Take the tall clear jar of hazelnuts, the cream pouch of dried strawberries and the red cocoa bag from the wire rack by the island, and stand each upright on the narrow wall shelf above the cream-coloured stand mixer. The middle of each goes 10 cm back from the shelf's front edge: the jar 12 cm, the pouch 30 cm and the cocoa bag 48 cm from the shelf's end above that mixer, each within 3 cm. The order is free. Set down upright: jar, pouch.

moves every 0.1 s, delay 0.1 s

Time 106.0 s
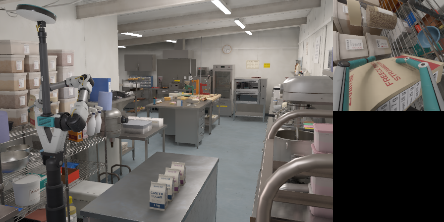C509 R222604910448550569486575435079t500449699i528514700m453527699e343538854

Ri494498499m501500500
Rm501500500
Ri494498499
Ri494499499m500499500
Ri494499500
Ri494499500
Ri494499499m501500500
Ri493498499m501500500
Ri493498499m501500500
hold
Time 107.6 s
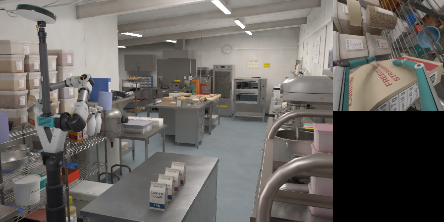C509 R222604910448550569486575435075t500449699i519509700m449530699e343538854

Rm501499500
Ri493498499m501500500
Ri493498499m501500500
hold
Ri493498499m501499500
Ri493498499
Ri493498499m501499500
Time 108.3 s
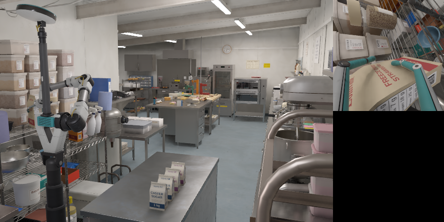C509 R222604910448550569486575435073t500449699i515506700m447531699e343538854

Ri493498499
Ri492498499
Ri492498499m501499501
Ri492498499
Ri492498499m501500500
Ri491497499m501500500
Rt500506500i489496496m507496501
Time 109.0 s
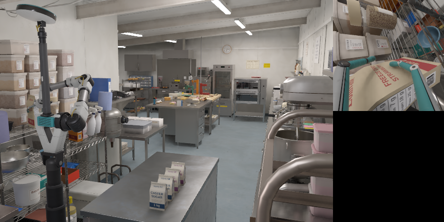C509 R222604910448550569486575435070t500449699i508502701m444532699e343538854

Rt500516498i480490490m521488500
Rt500524496i470486483m534481497
Rt500520496i469488483m535480496
Rt500518496i465489484m539478493
Rt500511498i468497488m536477494
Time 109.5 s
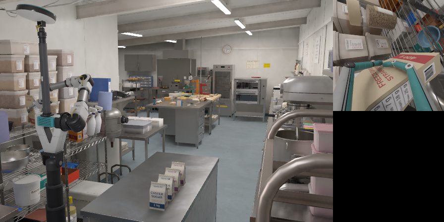C509 R221604910448550569486575435052t500475695i500484694m453531699e343538855

Rt500503501i477503494m525482497
Rt500493502i487509499m514488499
Rt500487502i495514502m506493500
Rm506493500
Rt500502500i485507497m516487499
Rt500516497i473497488m530479496
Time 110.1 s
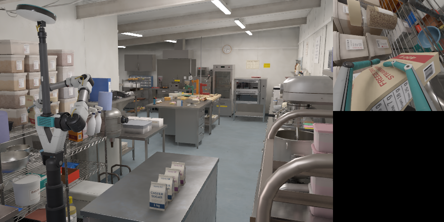C509 R222604910448550569486575436059t500464698i502488698m450532700e343538854

Rt500521495i467494483m538475493
hold
Rt500505499i473500488m531478495
Rt500495501i483506495m519485498
Rt500486503i494512501m507492500
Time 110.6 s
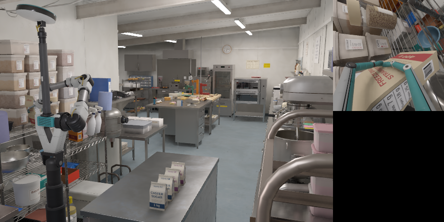C509 R221604910448550569486575435054t500473697i500485697m452532699e343538854

Ri494513501m506492500
Rt500501500i483506495m519485498
Rt500517496i472498487m532478495
Rt500520495i468495483m537475493
hold
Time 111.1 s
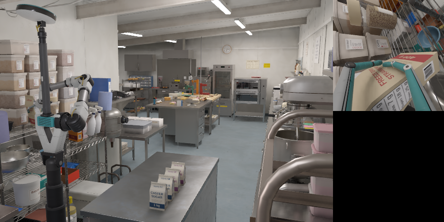C509 R221604910448550569486575435052t500476696i499484696m453532699e343538854

Rt500507498i471499486m534476494
Rt500498501i481505494m523483498
Rt500489503i491511500m511490500
Rt500486503i495513501m506492500
Rt500496500i487508497m514487499
Rt500512497i475500490m528480497
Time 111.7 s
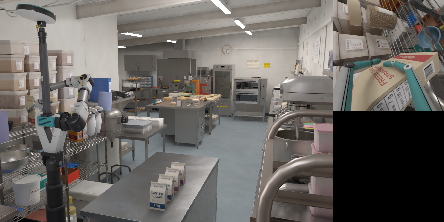C509 R222604910448550569486575436059t500464698i501487697m451532700e343538854

Rt500520495i468496484m537475494
Rm536475493
Rt500505499i474501488m531478495
Rt500495501i484507495m519485498
Rt500486503i494513501m507492500
Ri495513501m506492500
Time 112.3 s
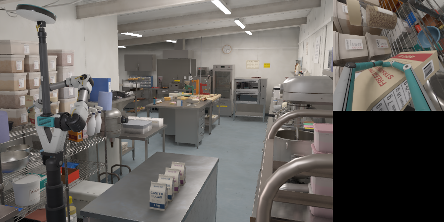C509 R221604910448550569486575435054t500472696i500485696m453532700e343538854

Rt500501500i484506495m518485498
Rt500517496i472499487m531477495
Rt500520495i468496484m536475493
Ri469497485
Rt500501500i479504492m524481497
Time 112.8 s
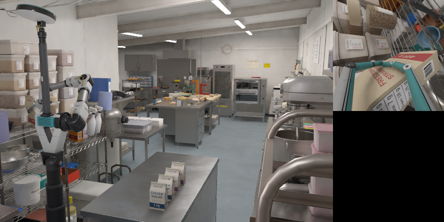C509 R221604910448550569486575435052t500476696i499484696m453532699e343538854

Rt500491502i489510498m512488499
Rt500486503i495513502m505492500
hold
Rt500504499i483506495m518485498
Rt500518496i472498487m531477495
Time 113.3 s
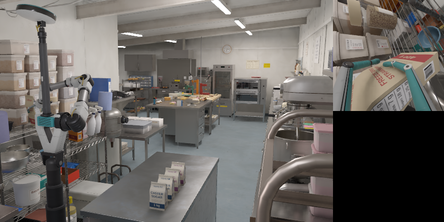C509 R222603910448550569486575436061t500462699i501487698m451533699e343538854

Rt500520495i468496484m536474494
Ri470497485m536475494
Rt500501500i479504492m525481497
Rt500491502i489510498m513488499
Rt500486503i495514501m506492500
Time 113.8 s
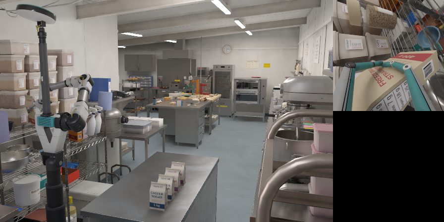C509 R221604910448550569486575435054t500473696i499484696m453532699e343538854

Rt500491502i493512500m508490500
Rt500507499i480504493m522483498
Rt500520495i470497485m535475494
Rt500519495i469496484m536474493
Rt500510498i470498486m535475494
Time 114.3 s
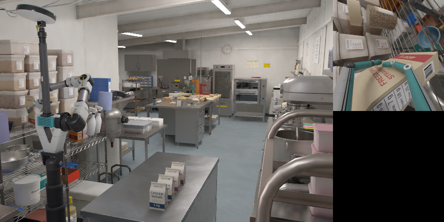C509 R221604910448550569486575435052t500475696i499484695m454532699e343538854

Rt500501500i478504492m525481497
Rt500492502i488510498m513487499
Rt500486503i495514502m505492500
Rt500490502i494513501m507491500
Rt500506499i482505494m520483498
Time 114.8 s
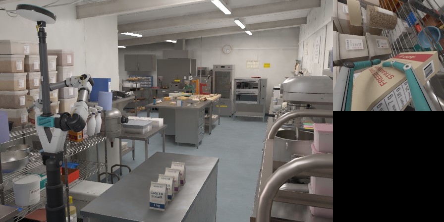C509 R222603910448550569486575436060t500463699i501486697m452533699e343538854

Rt500520495i471498486m533476495
Rt500519495i469497485m536474494
Rt500510497i471498486m534476494
Rt500498501i482505494m522482498
Rt500489503i492511500m510489500
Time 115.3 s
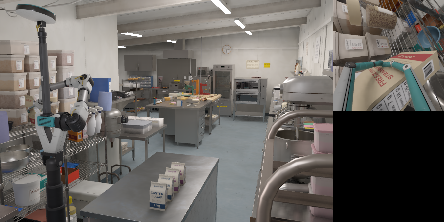C509 R221604910448550569486575435054t500473697i498484696m453532699e343538855

Rt500486503i496514502m506492500
Rt500490501i495513501
Rt500506498i484506495m518485498
Rt500519495i473499487m531477495
Rt500521495i469496484m536474493
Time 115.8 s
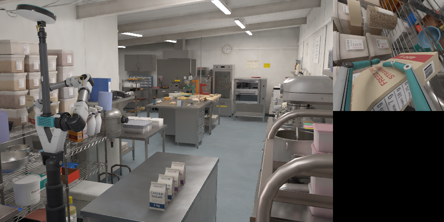C509 R221604910448550569486575435054t500473696i499484696m453532699e343538854

Ri470498486
Rt500501500i479504492m524481497
Rt500491503i490510499m512488500
Rt500486503i496514502m505492500
Rt500489502
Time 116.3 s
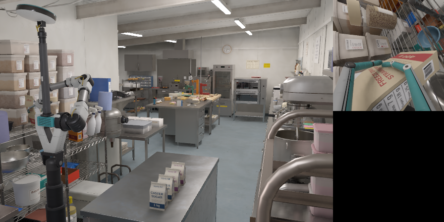C509 R222604910448550569486575436060t500464698i500486697m452533699e343538854

Rt500504499i484506496m518485499
Rt500518496i473499488m531477496
Rt500521495i469496485m536474494
hold
Rt500501500i480504492m524481497
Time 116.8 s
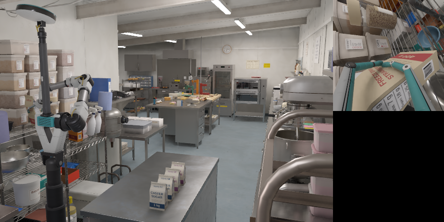C509 R221604910448550569486575435053t500475696i497483695m453532699e343538855

Rt500491502i490511499m512488499
Rt500486503i496514502m505492500
Rt500489502
Rt500504499i484507495m518484498
Rt500518496i473499488m531477496
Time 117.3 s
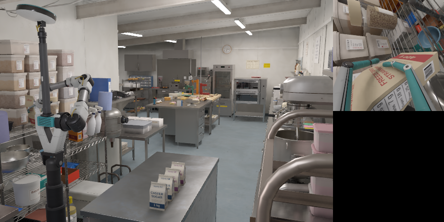C509 R222603910448550569486575436060t500464698i500486697m452533699e343538854

Rt500521495i470497485m536474494
hold
Rt500501500i480505493m524481497
Rt500491502i490511499m513488499
Rt500486503i496514502m505492500
Rt500489502
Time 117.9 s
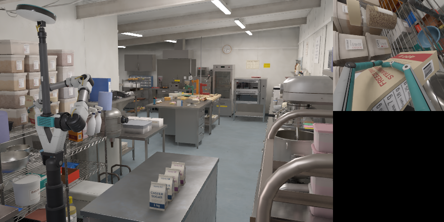C509 R222604910448550569486575435057t500469697i499484696m453533699e343538854

Rt500504499i485507495m518484498
Rt500518496i474500488m531477495
Rt500521495i470497485m536474494
Rm535475494
Rt500501500i480505493m524481497
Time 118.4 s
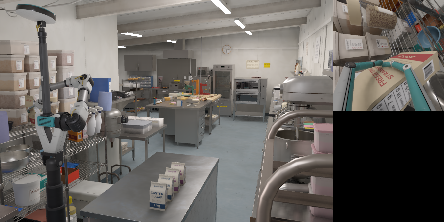C509 R221604910448550569486575435053t500475696i497483695m454532699e343538855

Rt500492502i490511499m512488499
Rt500486503i496514502m505492500
Rt500491502i494513501m508490500
Rt500507498i482505494m522482498
Rt500521495i471498486m534475494
